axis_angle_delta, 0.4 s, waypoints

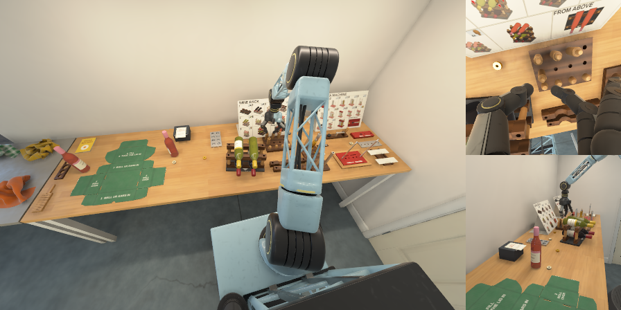R 766 -276 151, -2 -6 -100, -34 -94 7, 33, tips 0 -31 176, 30 120 161, 0 25 177, -30 125 157. Base. Camera 14 186 922, 61 -14 -78, -23 -97 0

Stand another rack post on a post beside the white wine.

position: 0.0 0.0 -2.3; gripper: 2.5; thumb: 0.0 0.6 -0.2; index: 0.0 0.2 -0.2; middle: 0.0 -0.7 -0.2; ring: 0.0 -0.2 0.2
